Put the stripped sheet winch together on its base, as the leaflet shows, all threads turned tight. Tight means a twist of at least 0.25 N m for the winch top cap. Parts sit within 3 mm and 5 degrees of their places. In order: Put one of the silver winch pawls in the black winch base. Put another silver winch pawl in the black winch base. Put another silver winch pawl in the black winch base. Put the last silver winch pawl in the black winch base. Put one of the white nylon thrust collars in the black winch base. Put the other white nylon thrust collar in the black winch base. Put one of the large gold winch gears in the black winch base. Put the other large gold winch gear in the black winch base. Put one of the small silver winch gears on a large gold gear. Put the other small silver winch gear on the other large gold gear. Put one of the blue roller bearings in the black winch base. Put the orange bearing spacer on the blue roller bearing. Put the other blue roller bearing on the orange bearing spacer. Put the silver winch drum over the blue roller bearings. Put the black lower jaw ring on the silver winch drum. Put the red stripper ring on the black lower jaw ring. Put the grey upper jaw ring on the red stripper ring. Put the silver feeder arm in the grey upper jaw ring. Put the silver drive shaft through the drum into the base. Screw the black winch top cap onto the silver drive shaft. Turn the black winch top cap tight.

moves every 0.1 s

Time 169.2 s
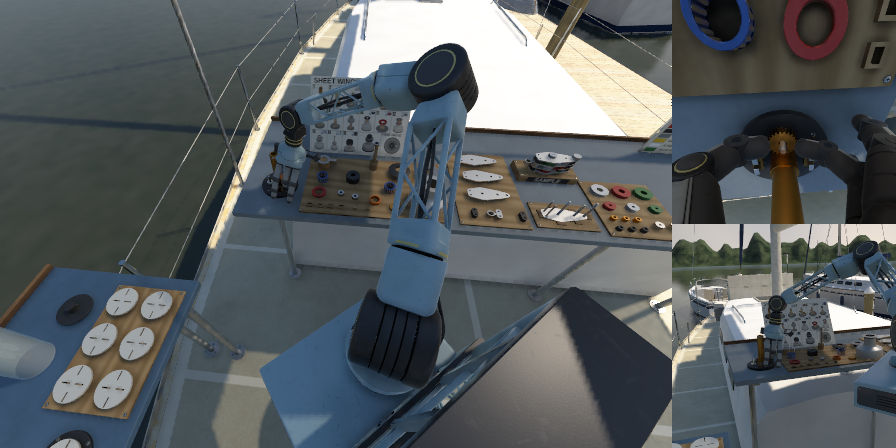C552 R455686450479598497481493402028t500471658i530595676m500523660r470595676e556568395

hold
hold
hold
Rt500504498m500494497
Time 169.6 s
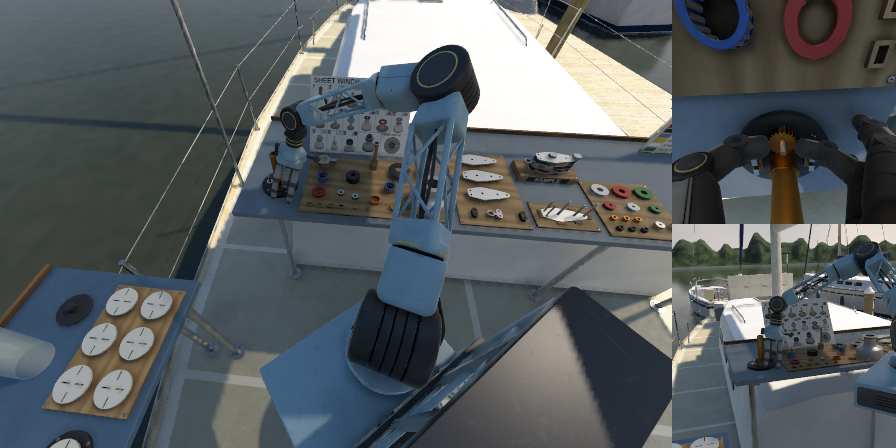C552 R455686450478598497481493402028t500471658i530595676m500523660r470595676e556568395

R500499500t500501500m500499500
Rt500499500m500501500
R500497500
R500489500t500498500m500502500
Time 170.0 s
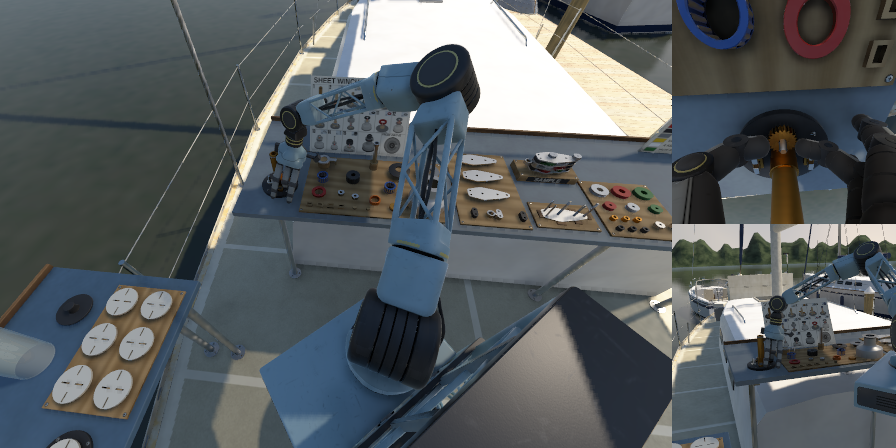C552 R455686450478598497481493402029t500471658i530595676m500524660r470595676e557568395

R501481499t500496500i500513493m500505500r500514493
R505479498500501500500t500494500i500520489m500508500r500517491
R510483497500503500500t500496500i500518490r500517490
R522488493499509499500t500498500i500514490r500516489
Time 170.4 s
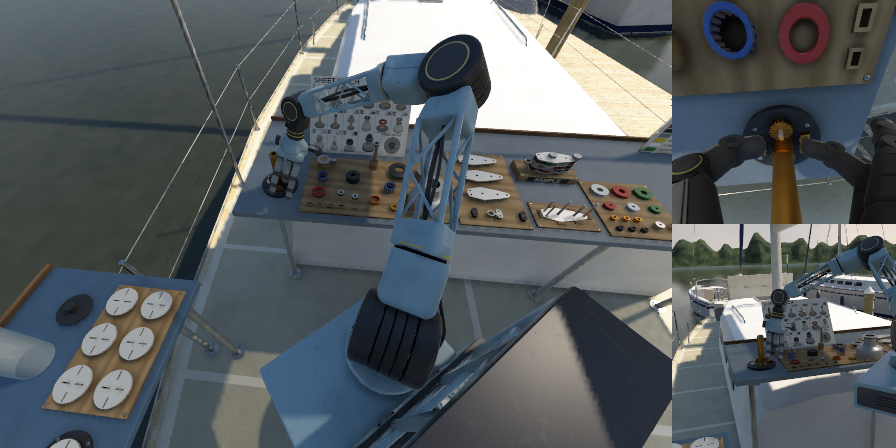C552 R458677449478598498478493403041t500466658i530614666m500531661r470613667e559563391

R534492489498516499500i500511491r500513490
R547495484498525499500
R556497482498532499500i500505496r500503497e521463463
R559498480497538499500i500503498r500504496e517461460
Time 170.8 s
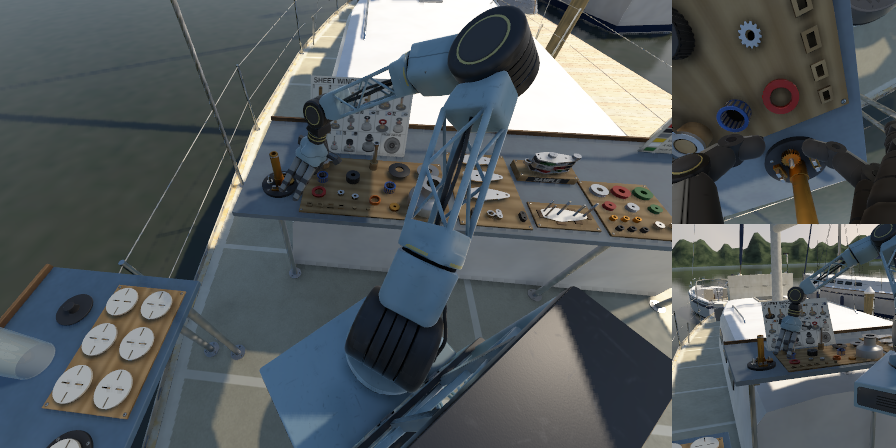C552 R479675443480598504440492420043t500466658i530624657m500532661r470621661e567549378

R560500480496542499500
R560501481495544500500
R559501481495545500500r500503497
R559502481496546501500
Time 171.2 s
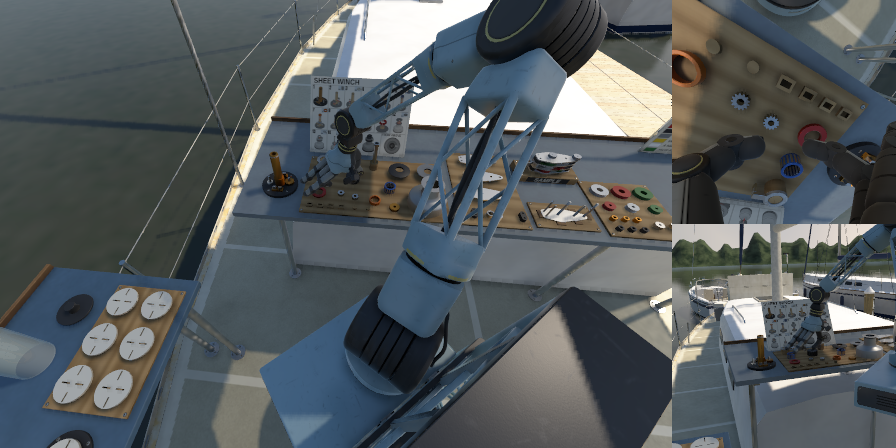C552 R502676436484598510406488468043t500466658i530625657m500532661r470621661e568532361

R559503481496546501500
R560503481496545502500r500503497
R560504481497543502500
R557505481497539502500r500503497
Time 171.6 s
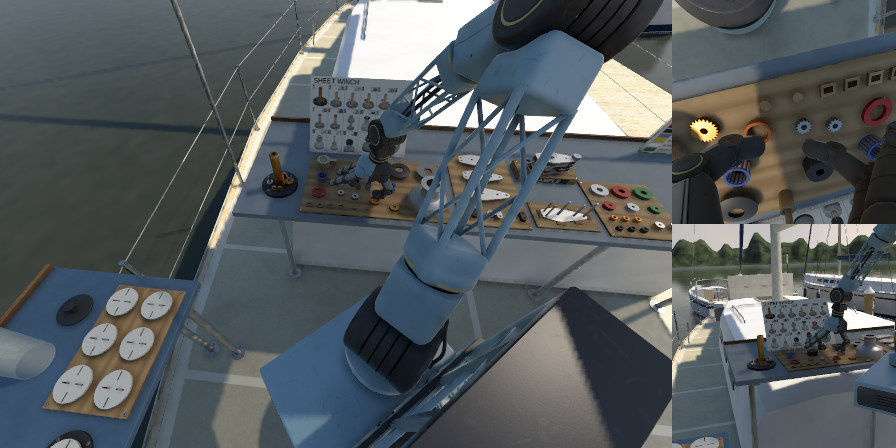C552 R528677427489598514408485535043t500466658i530625657m500532661r470619662e565522347

R553506483498535502500r500506495
R547507486499528501500e504495488
R539508487499520501500r500505496e507499492
R530509490499513501500r500503497e506501497
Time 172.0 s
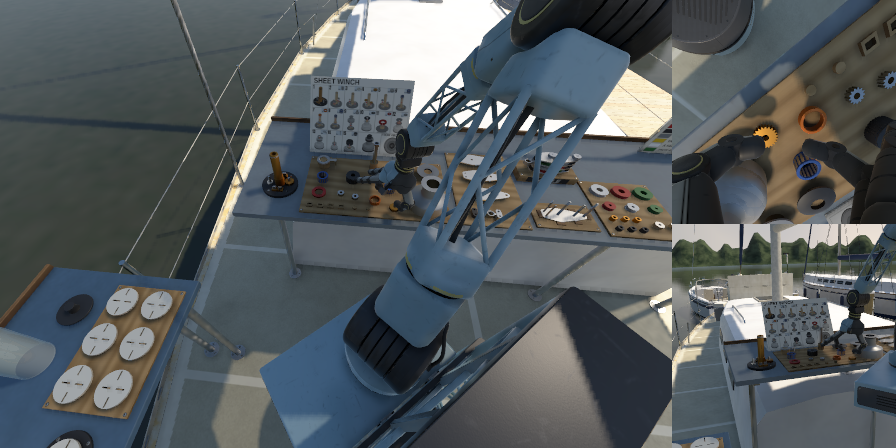C552 R551681420493598516434483573043t500466658i530625657m500532661r470623658e567520341

R521510494499508500500e504503501
R510507497e501502503
Re499500502
hold
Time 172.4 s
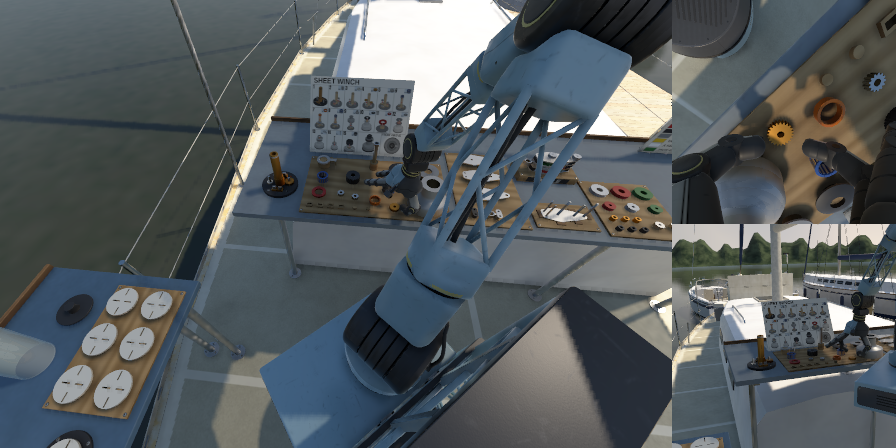C552 R555683419493598516437483576043t500466658i530625657m500532661r470625657e569521342

hold
R500506500
R500511500
R500513500
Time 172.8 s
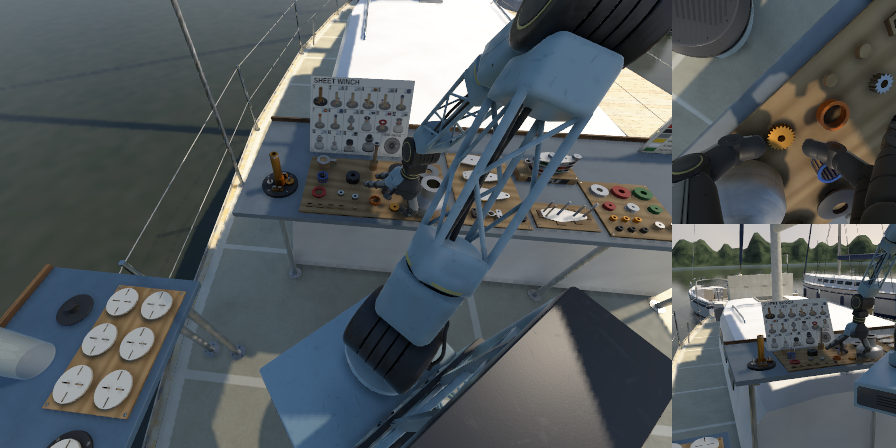C552 R555686419494599516437484576043t500466658i530625657m500532661r470625657e569522344

R500511500
R500508500
R500506500
hold
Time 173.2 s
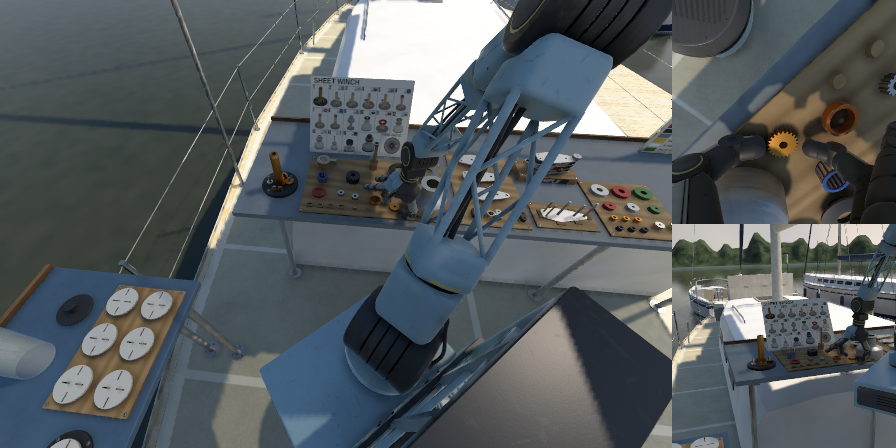C552 R555689419494599516437484576042t500466658i530625657m500532661r470625657e569524347

hold
Rt500502500m500498499
Rt500506500m500494499
hold
Rm500495500
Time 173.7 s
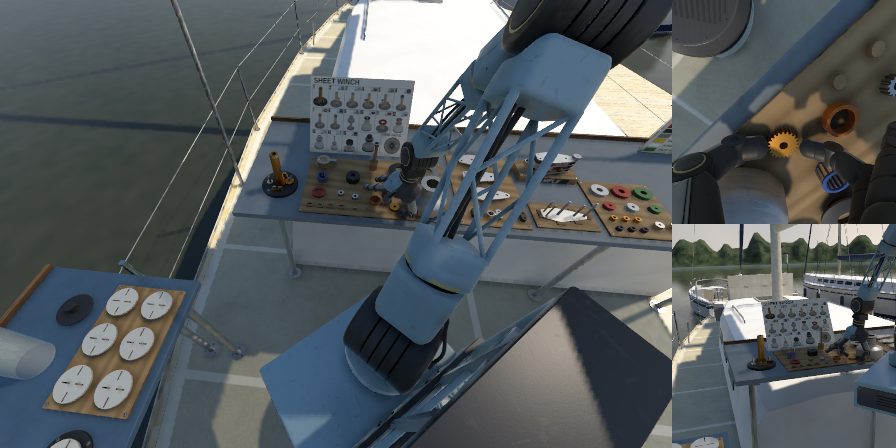C552 R555690419494599516437484576034t500470658i530625657m500528660r470625657e569523347

Rt500503500m500495500
Rt500499500m500500501
Rt500500499i500499501m500497498r500498502
Rt500501499i500496503m500496498r500494505
Rt500503499i500495504m500495498r500493506
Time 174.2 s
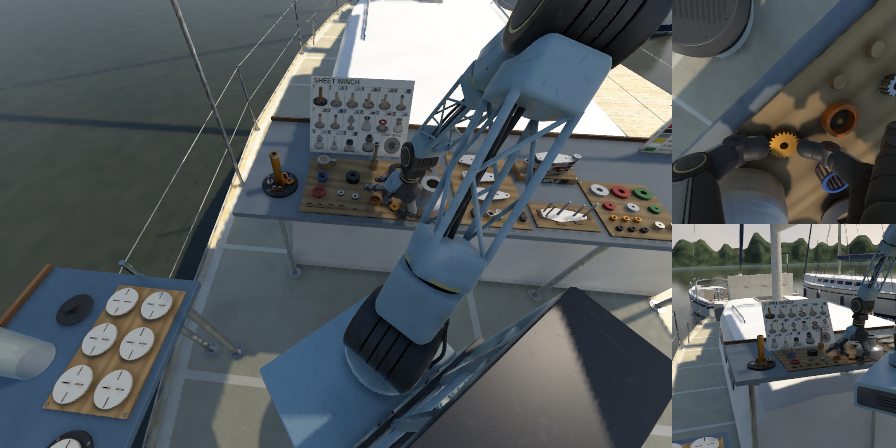C552 R555690419494599516437484576031t500471657i530624658m500525659r470624658e569524347

R500499500i500495504m500495499r500493506
R500498500t500504499i500492506m500494498r500492506
R500497500i500492506m500493498
R499494500t500505498i500492506m500492497r500495504
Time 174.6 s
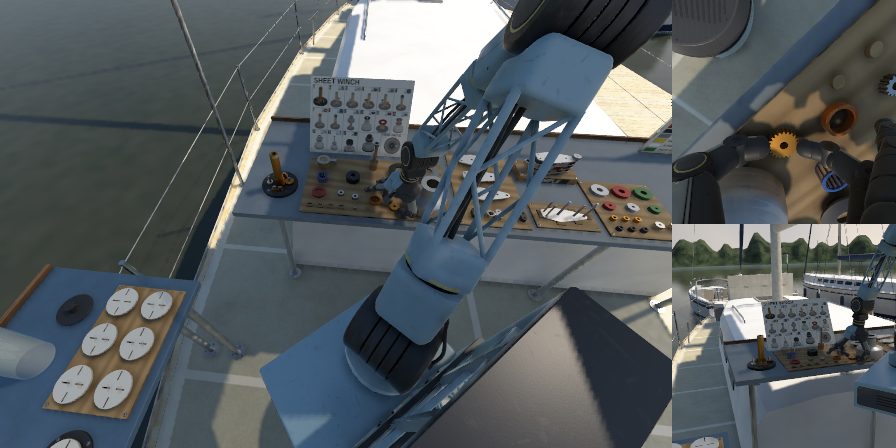C552 R555689419494599516437484576030t500471658i530614665m500525660r470613666e569523346

R496489501t500506498i500492505m500491496r500493504
R491484502i500492505m500490496r500494504
R481479505501502500500t500507497i500493504m500489495
R469476508500504500500i500492504m500488495r500494503
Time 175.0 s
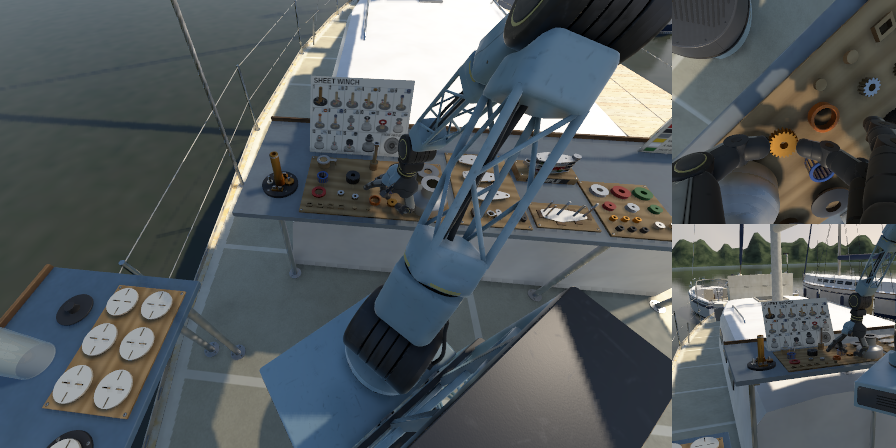C552 R550683420494598517438483577030t500471658i530605671m500525660r470607670e565520343

R457473511500505500500i500493504
R450471513500506500500i500493503r500495503
R447470514500507500500i500495502r500494503
R446470514500507500500e469491495
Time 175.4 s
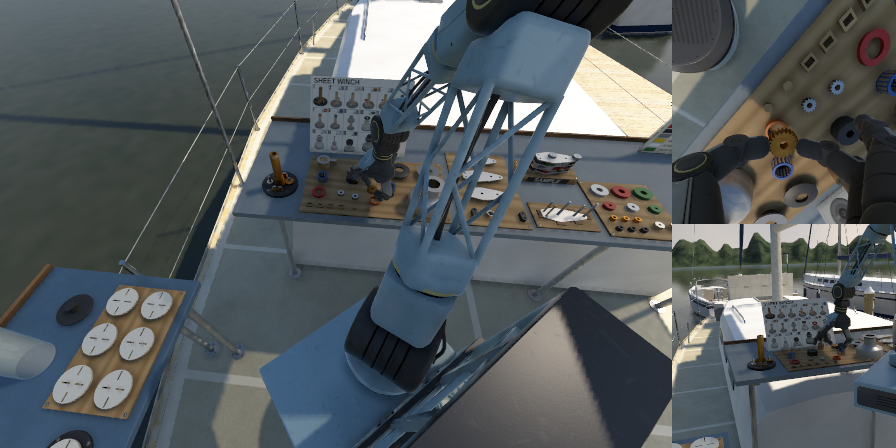C552 R530670426496598517445483582030t500471658i530596675m500525661r470600674e550514341

R446472514501508500500e472493497
R446473515501508501500i500499501r500497501e472495499
R444475515500508501500e472497501
R443475515500509500500e473499503
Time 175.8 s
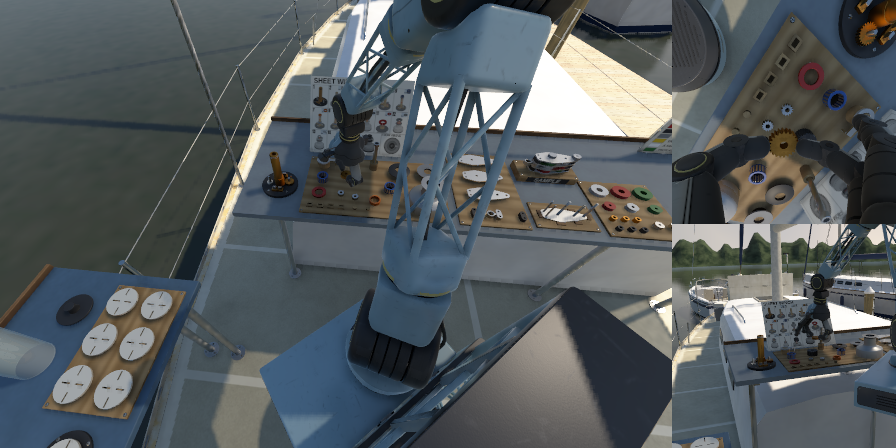C552 R506658432498598518456483588030t500471658i530595676m500525661r470595676e537512340

R443476515501509500500
R443478516501509500500
R443480516501509500500
R442482516501509500500
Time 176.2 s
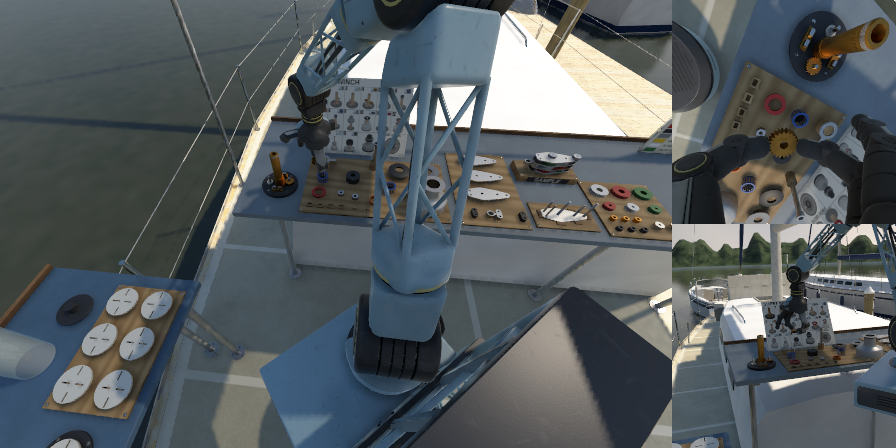C552 R481649439501598519469482593030t500471658i530595676m500525661r470595676e525513343

R441484516501509501500
R440487516501509501500
R441491517501508500500e472516523
R441497517501508500500
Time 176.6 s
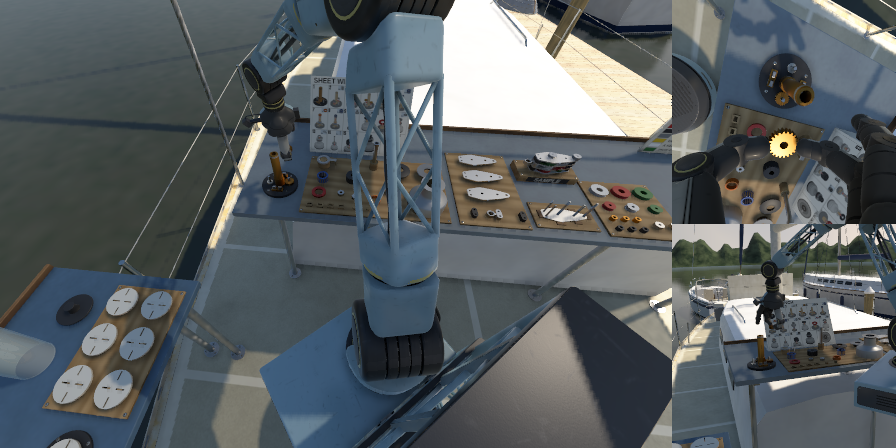C552 R455643446504598519482482597030t500471658i530595676m500525661r470595676e513518352

R446506516501507500500
R452513514501506500500
R463521511501505501500
R474529508501504501500
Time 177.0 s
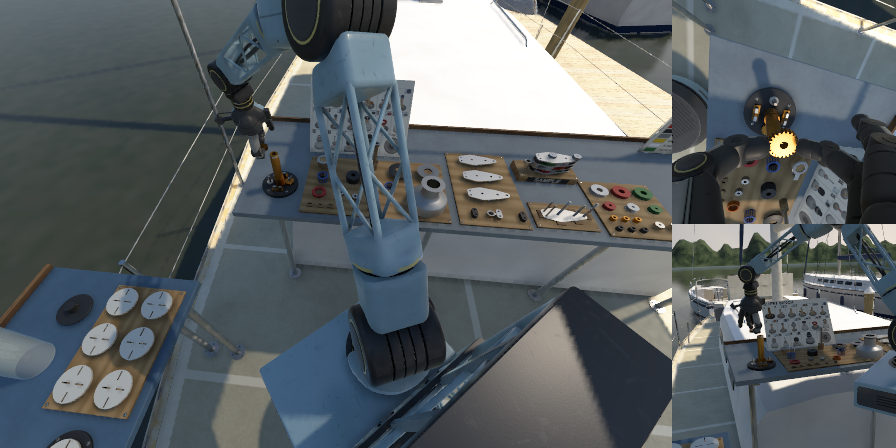C552 R435648452506598519492482598030t500471658i530595676m500525661r470595676e500528362

R487539506501504500500
R495545503500504500500
R502545501500503501500e492517516
R507540500501502501500e496513513
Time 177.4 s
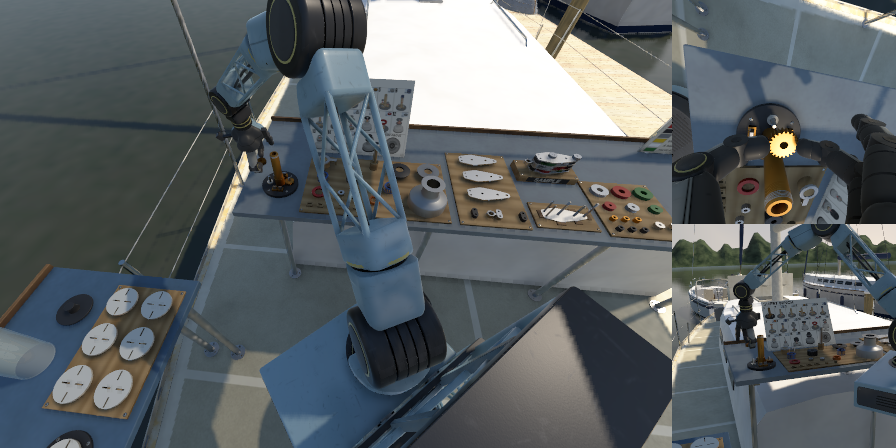C552 R431664454507598518497482598030t500471658i530595676m500525661r470595676e493536370

R508532499e497510509
R505524499e497508507
R503513499500500500500
hold
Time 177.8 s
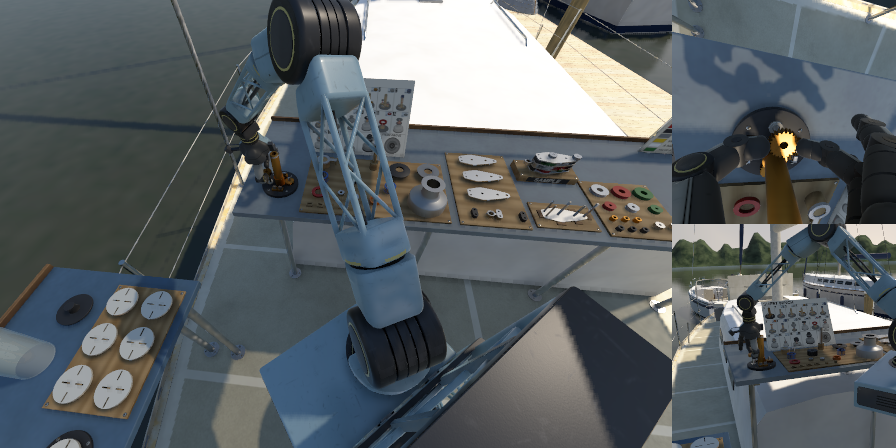C552 R434677454507598519498481598030t500471658i530595677m500525661r470595676e492540373

hold
hold
R503502499
R505504498
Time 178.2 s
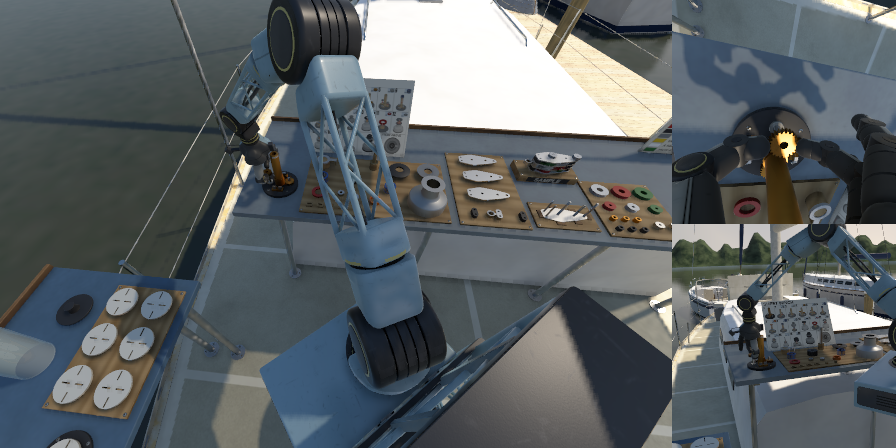C552 R434678453507598519498481598030t500471658i530595677m500525661r470595676e492540373

R504504498
R501505499
R500506500
R500507500
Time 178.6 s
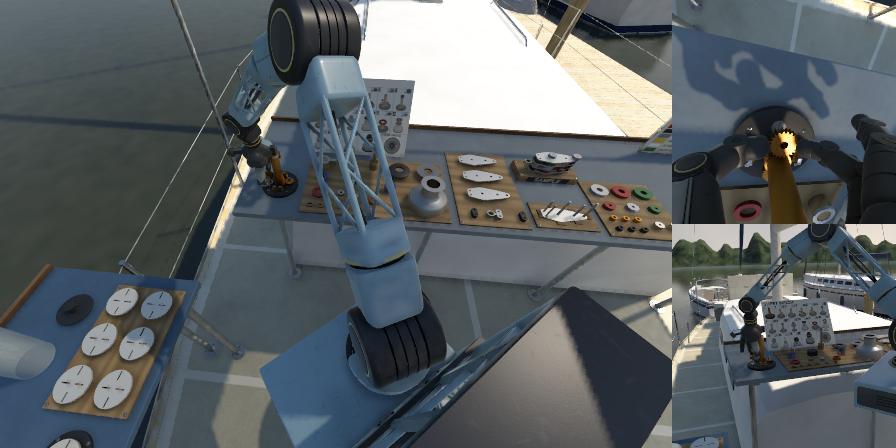C552 R435680453507598519498481598030t500471658i530595677m500525661r470595676e492540373

R500508500500500496500
R500510500500500492500
R499512500500500491500
R499512500501500491500
